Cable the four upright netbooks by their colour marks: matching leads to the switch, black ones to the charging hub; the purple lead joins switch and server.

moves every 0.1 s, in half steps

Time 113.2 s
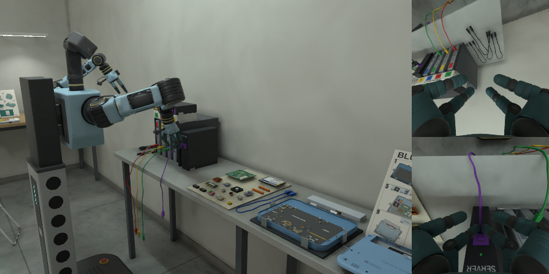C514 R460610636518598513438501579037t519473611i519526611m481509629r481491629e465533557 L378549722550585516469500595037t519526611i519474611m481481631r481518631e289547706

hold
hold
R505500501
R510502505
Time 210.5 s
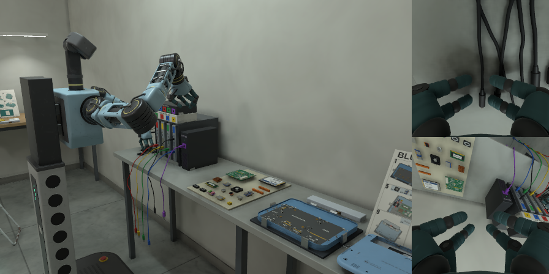C514 R480552595528585545415499553036t519474611i519526611m481518631r481481631e443548510 L405643739500600500549500413023t519520609i519481609m481480610r481519608e339553721

L500512493
L500510496
L498508501r500502502
L498504501
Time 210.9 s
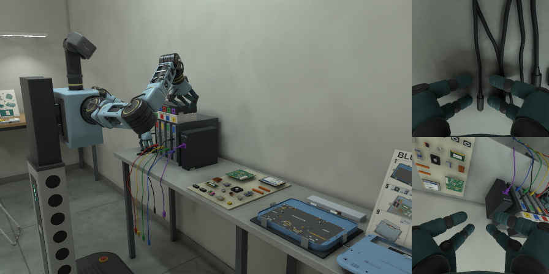C514 R480552595528585545415499553036t519474611i519526611m481518631r481481631e443548510 L405644738500600500549500413023t519520609i519481609m481480609r481519608e340554721

Lr500502502
hold
Lr500502502
Lt500499500r500503502
Lt500495500i500505500m500505500r500496501
hold
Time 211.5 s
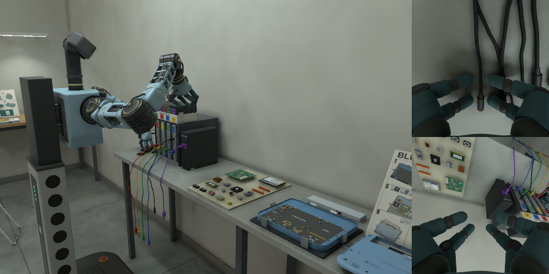C514 R480552595528585545415499553036t519474611i519526611m481518631r481481631e443548510 L405645738500600500549500413018t519517609i519483609m481483609r481517609e340554721

Lt500495500i500505500m500505500r500496500
Lt500495500i500505500m500505500r500495500
Lt500495500i500505500m500504500
Lt500495501i500504501m500504501r500496501
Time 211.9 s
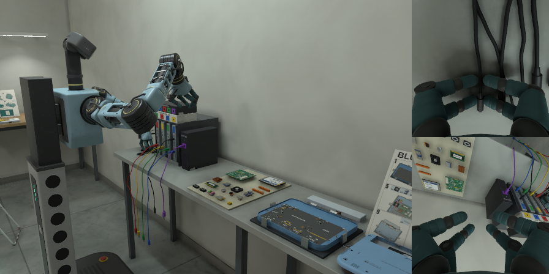C514 R480552595528585545415499553036t519474611i519526611m481518631r481481631e443548510 L406645738500600500549500413006t519511609i519489609m481488609r481512608e340554721

Lt500496501i500504501m500499501r500501501
Lt500495500i500505500
Lt500495500i500505500
Lt500495500i500505500
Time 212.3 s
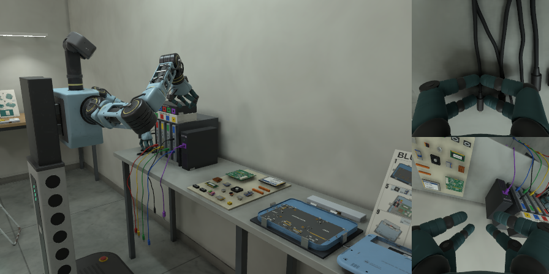C514 R480552595528585545415499553036t519474611i519526611m481518631r481481631e443548510 L406644738500600500549500413000t519507610i519492610m481487609r481513609e340554721

Lt500498498i500503498m500504498r500496498
Lt500495495i500509493m500509494r500491494
Lt500492493i500513490m500513491r500487491
Lt500492493i500513490m500512491r500488491
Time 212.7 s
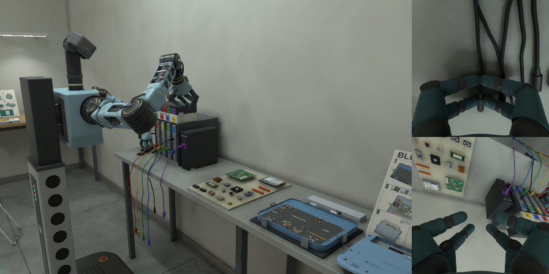C514 R480552595528585545415499553036t519474611i519526611m481518631r481481631e443548510 L406645738500600500549500413000t519506609i519493609m481490608r481511608e340554721

Lr500488492
hold
hold
L497494499
L497488499
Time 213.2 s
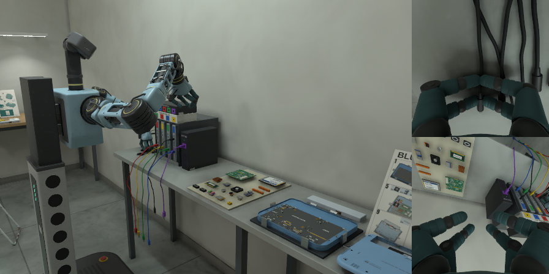C514 R480552595528585545415499553036t519474611i519526611m481518631r481481631e443548510 L406645738500600500549500413000t519506608i519493609m481490608r481510608e340554721

L497482499
L499480498r500489492
L499484498
hold
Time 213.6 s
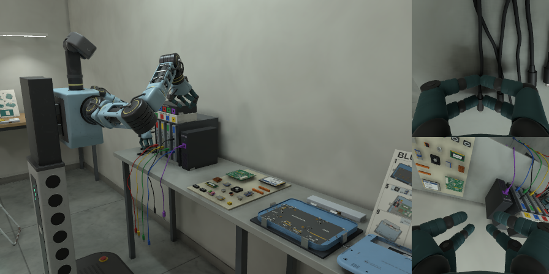C514 R480552595528585545415499553036t519474611i519526611m481518631r481481631e443548510 L405642738500600500549500413000t519506608i519493609m481490608r481510608e339553721

hold
hold
Lt500491493i500514488m500514490r500486490
Lt500486487i500520479m500520481r500480481
Lt500484484i500523474m500523476r500478476
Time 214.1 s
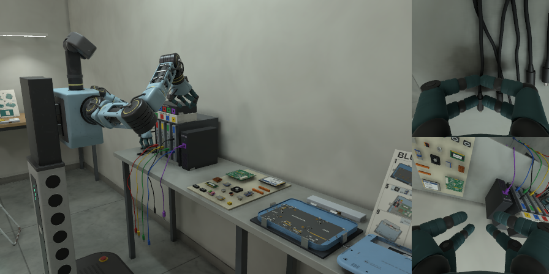C514 R480552595528585545415499553036t519474611i519526611m481518631r481481631e443548510 L406641738500600500549500413000t519505608i519494608m481491607r481509607e339553721

Lt500485486i500521477m500521479r500480479
Li500521476m500521478r500479478
Lt500485486m500522477
Lt500485485i500522475m500522476r500479477
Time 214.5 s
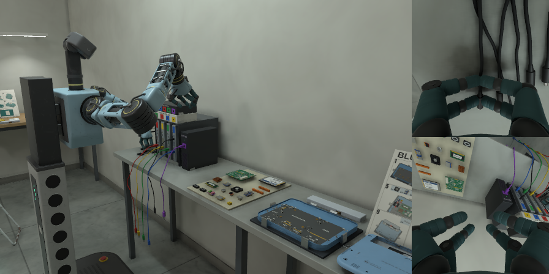C514 R480552595528585545415499553036t519474611i519526611m481518631r481481631e443548510 L406641738500600500549500413000t519505608i519494608m481491608r481509608e339553721

hold
hold
hold
L497474499
L497446499
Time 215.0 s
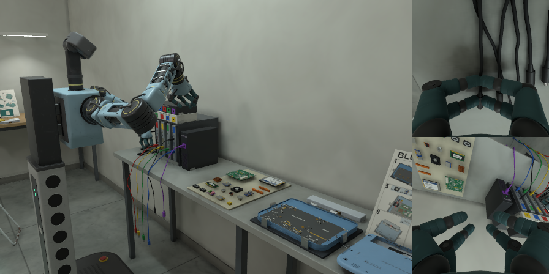C514 R480552595528585545415499553036t519474611i519526611m481518631r481481631e443548510 L406641738500600500549500413000t519505608i519494608m481491608r481509608e338552721

L494416494500508500500
L489396486499520498500
L484374477499534498500e454450502
L480356470498544497500e448444499
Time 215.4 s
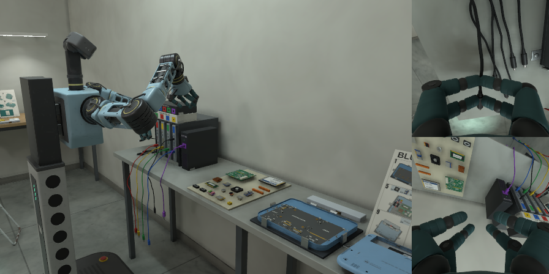C514 R480552595528585545415499553036t519474611i519526611m481518631r481481631e443548510 L404625737501600500541499409000t519505608i519494608m481491608r481509608e332546722

L477344465498552497500
L475340462498558497500
L475338462499560498500
L472338461502562499500e468456489
